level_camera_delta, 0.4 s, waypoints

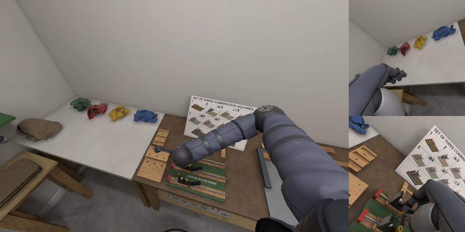R 47 593 344, 3 100 5, 27 -6 96, 0, tips 15 38 124, 16 57 125, 6 44 67, -10 42 59, -21 40 54. L -436 267 141, 0 100 0, 24 0 -97, 96, tips 15 12 123, 21 -106 124, 4 -106 125, -13 -107 122, -28 -104 102. Base. Camera 745, 0 68 74, 100 0 0

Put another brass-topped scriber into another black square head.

R500502499502500498500t501506498i501494498m500500500r500499501l500500500 L500500500
